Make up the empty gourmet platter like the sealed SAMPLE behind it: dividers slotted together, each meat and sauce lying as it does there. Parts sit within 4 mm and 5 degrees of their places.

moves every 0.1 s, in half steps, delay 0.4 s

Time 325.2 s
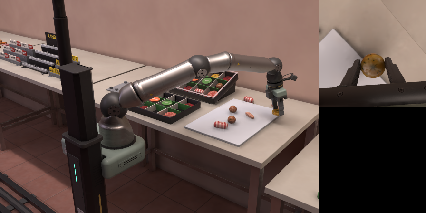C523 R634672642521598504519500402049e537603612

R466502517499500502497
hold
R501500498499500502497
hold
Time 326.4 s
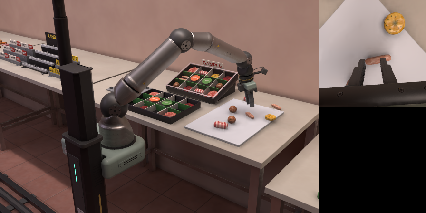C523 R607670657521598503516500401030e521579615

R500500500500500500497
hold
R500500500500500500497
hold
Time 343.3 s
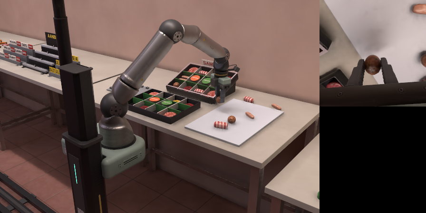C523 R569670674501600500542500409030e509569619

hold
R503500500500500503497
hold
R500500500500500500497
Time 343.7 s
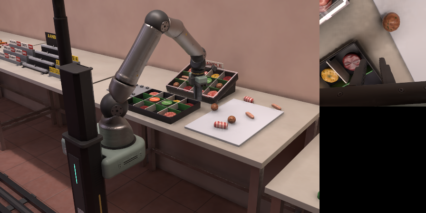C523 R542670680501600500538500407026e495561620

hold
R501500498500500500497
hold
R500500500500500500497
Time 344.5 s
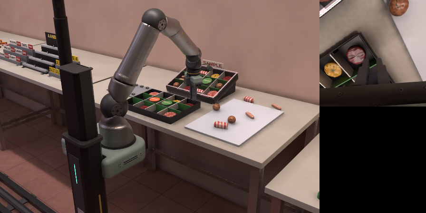C523 R539670680500600500537500407014e494560621

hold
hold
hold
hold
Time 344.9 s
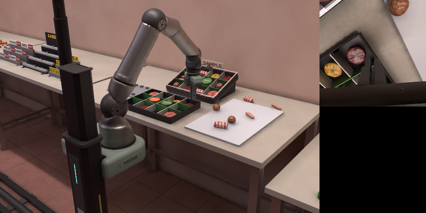C523 R539670680500600500537500407005e494560621

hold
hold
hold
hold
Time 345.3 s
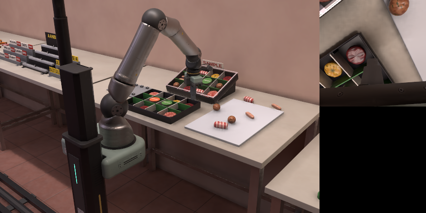C523 R539670680500600500537500407000e494560621

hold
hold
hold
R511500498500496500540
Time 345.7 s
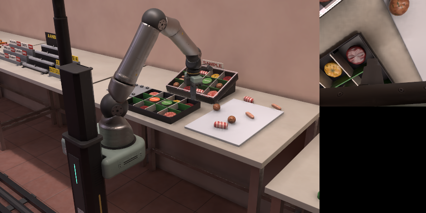C523 R539670680500600500537500407000e494560621

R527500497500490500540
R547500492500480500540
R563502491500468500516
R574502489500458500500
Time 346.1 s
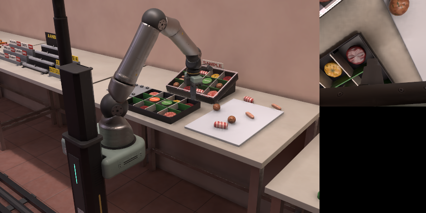C523 R539670680500600500537500407000e494560621

R577504488500454500500
R574508489500458500500
R569514490500466500500
R549518493500480500500
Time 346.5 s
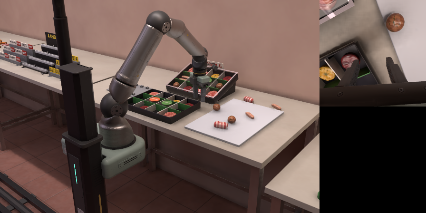C523 R549670679500600500551500414052e500563620

R528520495
R510514500
hold
R500500500
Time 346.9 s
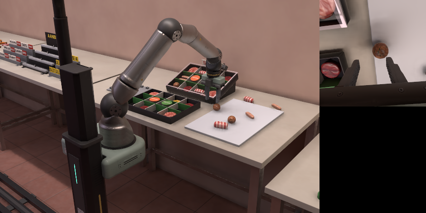C523 R565671676500600500575500434052e511570618

hold
R500500500500498500500
R500500500500488500500
R502500501500478500500
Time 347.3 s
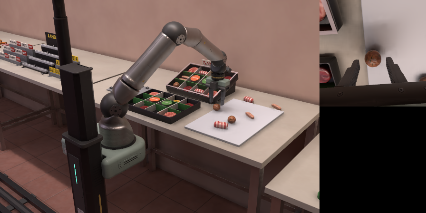C523 R569674676500600500577500436052e514573618

R500504500500484500500
R500508500
R500508500
R500508500
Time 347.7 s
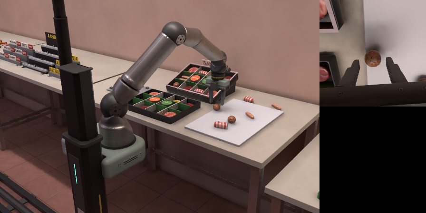C523 R569674676500600500581500441052e514573618

R500508500
R500508500
R500508500
R500510500
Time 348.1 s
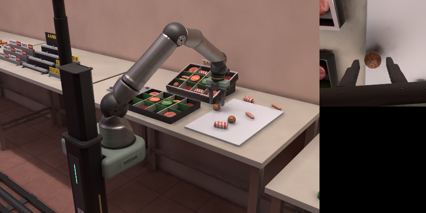C523 R569676676500600500583500445052e514574618

R500512500
R500512500
R500510500
R500510500
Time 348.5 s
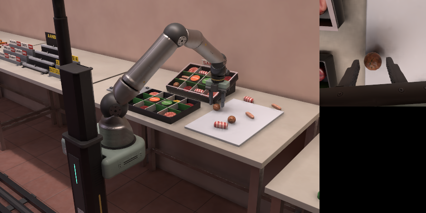C523 R569677676500600500583500445052e515574618

R500510500
R500510500
hold
R500502500
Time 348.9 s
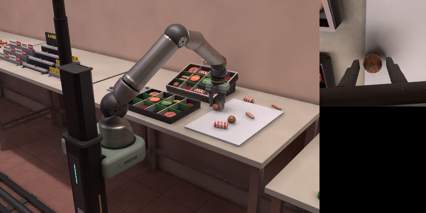C523 R569680676500600500583500445052e516575619

hold
hold
R500500500500500500497
R500500500500500500496
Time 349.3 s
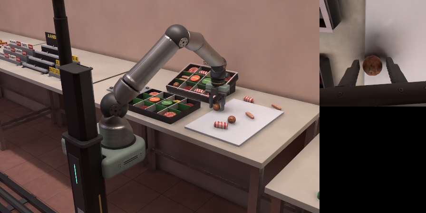C523 R569682676500600500583500445052e517576619

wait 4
R500500500500500500497
hold
R500500500500500500497
hold
R500500500500500500497
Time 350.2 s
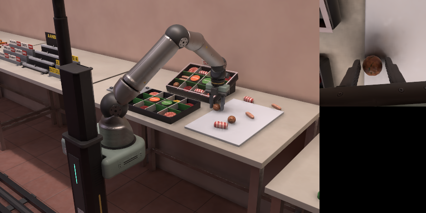C523 R569682676500600500583500445048e517576619

hold
R500500500500500500497
hold
hold
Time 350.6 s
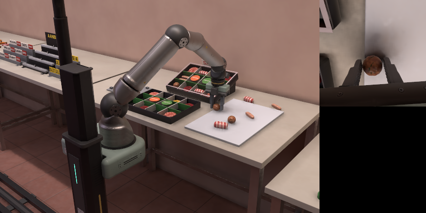C523 R569682676500600500583500445042e517576619

R500500500500500500497
hold
hold
hold
R500500500500500500497
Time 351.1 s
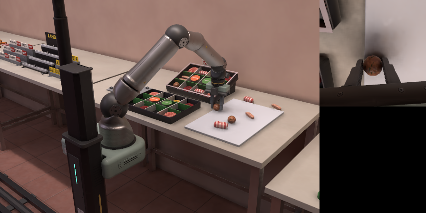C523 R569682676500600500583500445036e517576619

R498492499500500500496e500498493
R498480499500500500509
R486464502500498500497
R464450509500494500509
R435448515500492500500
R407464520500490500497
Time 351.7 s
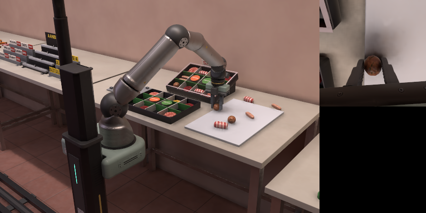C523 R569681676500600500583500445033e517576618

R389482525500486500509
R385494524500484500500
R385498524499484502509
R385500524499484502500e456476503
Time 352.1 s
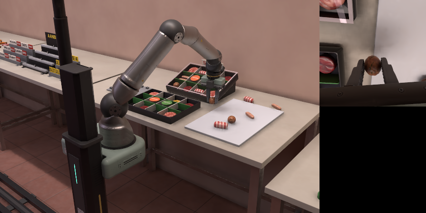C523 R561672678500600500585500448032e510569617

R385500527500482500500
R387500525500482500500
R387500525499482502500
R386500522499482502500
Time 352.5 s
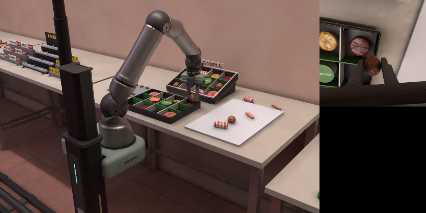C523 R536669683500600500591500458032e497561618

R385498524502482501500
R384498525502484501500
R385500527499484502500
R385502527499486502500
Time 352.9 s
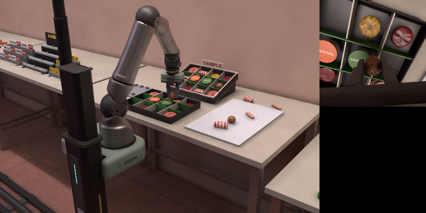C523 R511669688500600500596499470032e487556620

R391504523500488500500e483500524
R400506520500490500500
R424510517502494501500
R452514512
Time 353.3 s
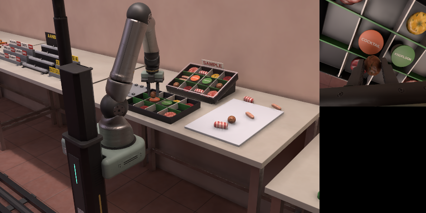C523 R486669694500600500599500483032e479554624

R477512505
hold
hold
hold
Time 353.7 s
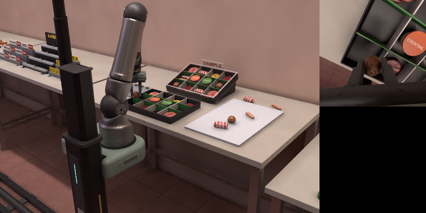C523 R464671699500600500600500490032e475555629

R500500500
R500502500
R500514500
R500530500
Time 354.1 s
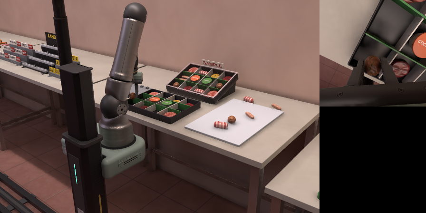C523 R461672699500600500600500490032e475555631

R500542500
R500544500
R500534500
R500522500500498500500
hold
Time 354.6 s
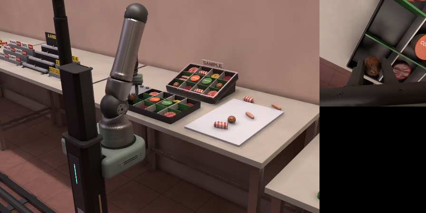C523 R461675699500600500600500490032e476556633

R500502500
hold
hold
R500500500500500500514
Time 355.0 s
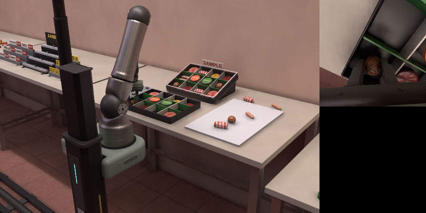C523 R461683699500600500600500491032e478559639

hold
hold
hold
R500498500
R500486500
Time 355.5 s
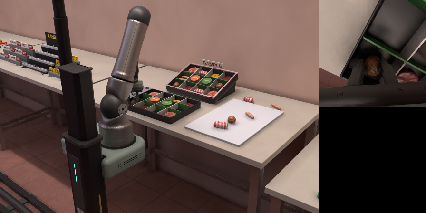C523 R461683699500600500600500491043e478559639

R500470500
R505452496
R516442492500502500500
R546452476500504500500
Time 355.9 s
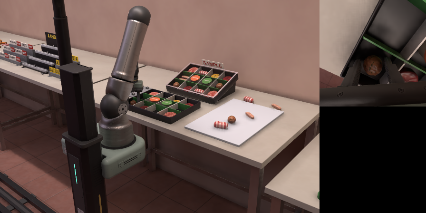C523 R461683699500600500600500491046e478559639

R578470462499506502500
R599486450499506502500
R607494446498508499500e508492454
R611498444498510499500e513496460
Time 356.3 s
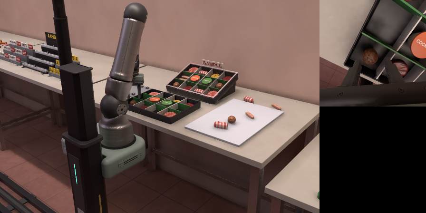C523 R464672698500600501600500490046e475555631

R611500444500510500500e514498466
R608500444500510500500
R610500445500510497500
R610500445500512497500
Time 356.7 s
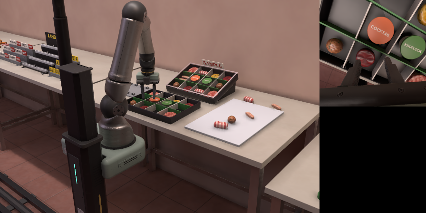C523 R486669687500600500599500485046e475552620

R609500443500512500500
R609500443500512500500
R610500445498512499500
R610500445498512499500e549518476
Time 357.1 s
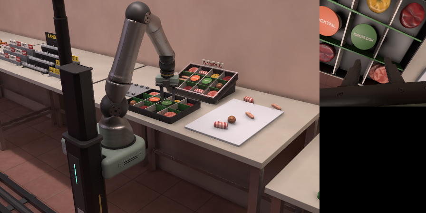C523 R510669675500600500597500477046e479552613

R611500444500510500500
R611500444501510498500
R609500447500510497500
R610502445498510499500
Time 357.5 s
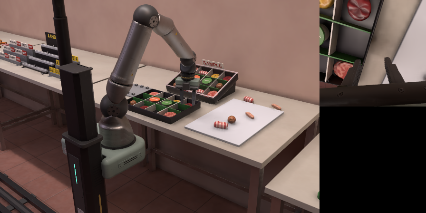C523 R534669662500600500595500468046e487554609

R608504444500508500500
R600508449500506500500
R586512455500504497500e551538480
R556518473500504497500
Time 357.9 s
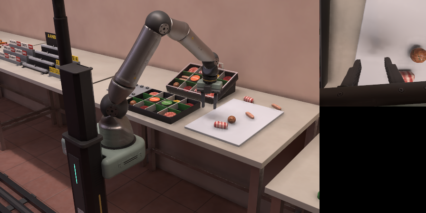C523 R559669650500600500592500461046e498560603

R528520485
R510514497500500500500
hold
hold
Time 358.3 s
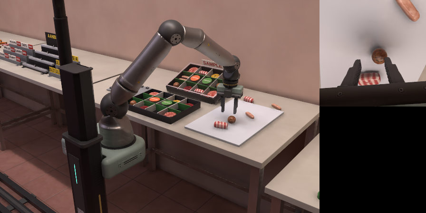C523 R579671639500600500590500457046e510568599

hold
hold
R500500500500502500506
R499500502500512500500
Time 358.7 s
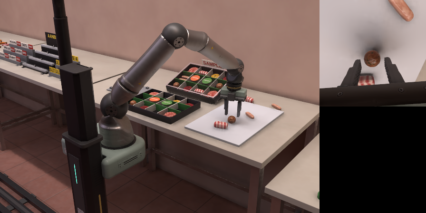C523 R581674638500600500590500456046e514571598

R499500502500520500500
R499504502500514500500
R500508500500506500500
R500510500
R500508500
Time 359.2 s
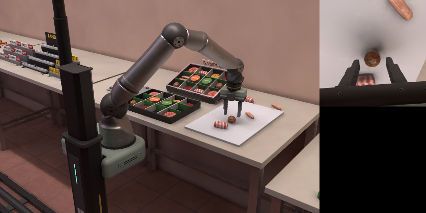C523 R581674638500600500588500453052e513570598

R498508499
R498508499
R500510500
R500512500
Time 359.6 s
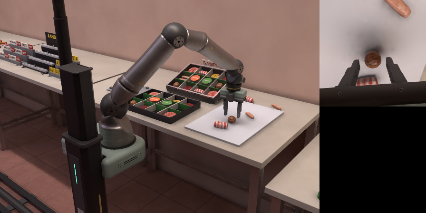C523 R581675638500600500585500447052e514571599

R500512500
R500510500
R500510500
R500510500
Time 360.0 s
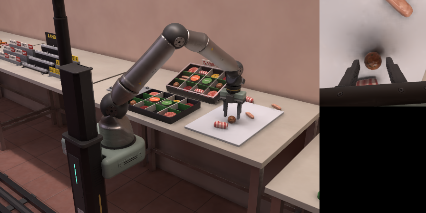C523 R581677638500600500585500447052e514571599

R500512500
R500510500
R500506500
hold
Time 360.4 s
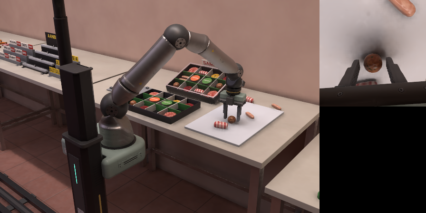C523 R581679638500600500585500447052e515572600

hold
hold
R500500500500500500497
R500500500500500500496
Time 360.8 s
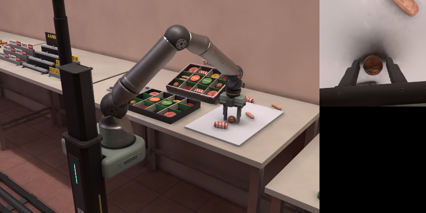C523 R581681638500600500585500447052e516573600

hold
R500500500500500500497
hold
R500500500500500500497
hold
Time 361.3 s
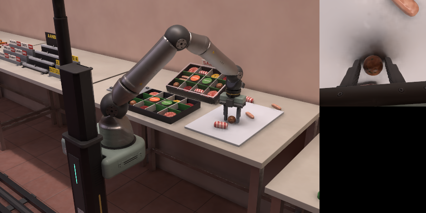C523 R581682638500600500585500447048e516573600

R500500500500500500497
hold
R500500500500500500497
hold
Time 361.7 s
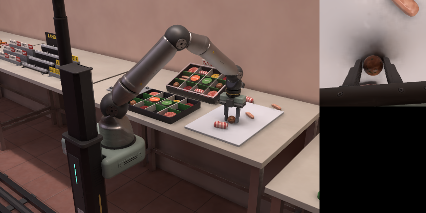C523 R581682638500600500585500447042e516573600

R500500500500500500497
hold
hold
hold
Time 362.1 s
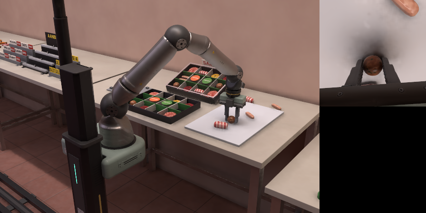C523 R581682638500600500585500447036e516573600

hold
R500494500500500500497
R500482500500500500496
R499466502500500500509
R495450504500498500497
R478450514500494500509
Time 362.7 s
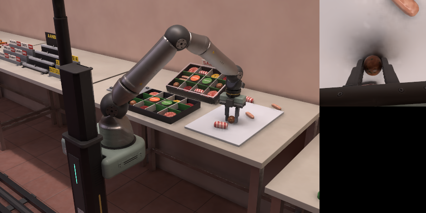C523 R581681638500600500585500447034e516573600

R452464530500492500500
R429480545500486500500
R413488554500480500500
R406494556500478500500
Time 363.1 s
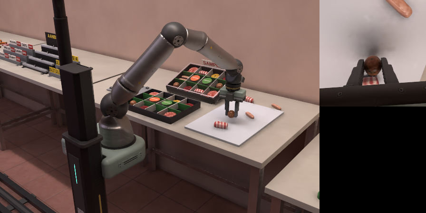C523 R580673639500600500585500448032e513570600

R408498557499476502500e464478513
R409500556499476502500
R409502556502476501500
R408500557502476501500
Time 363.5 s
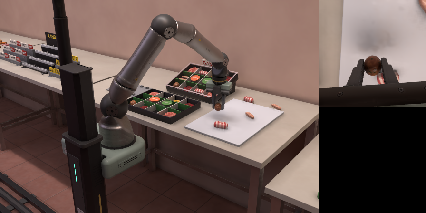C523 R564669649501600500591499459032e503563602

R408502557500476500500
R410504554499480502500
R421508549499486502500
R441512539502490501500
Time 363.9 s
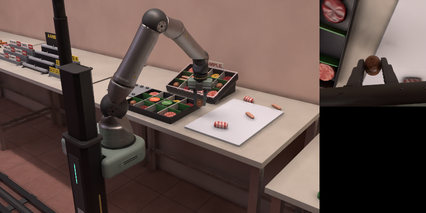C523 R543669662500600500597500476032e495558606

R461514524
R480510511
R495506504
hold
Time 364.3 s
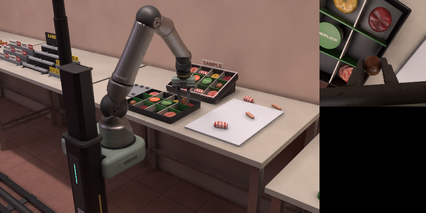C523 R525670673500600499599500490032e489556611

hold
hold
R500514500
R501530498
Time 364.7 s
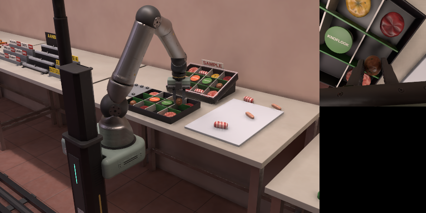C523 R521672675500600500600500491032e489556613

R502542501
R502544501e532518513
R500534500e525514510
R498520499e513508506
R500510500e505504503
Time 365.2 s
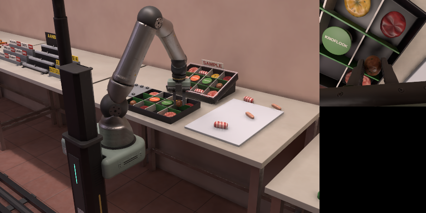C523 R521675675500600500600500491032e491557614

Re502502501
hold
hold
R500498500500500500514
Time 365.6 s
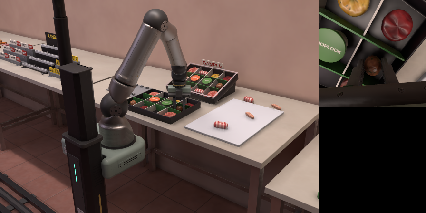C523 R521683675500600500600500491032e496560617

hold
hold
hold
R500494500
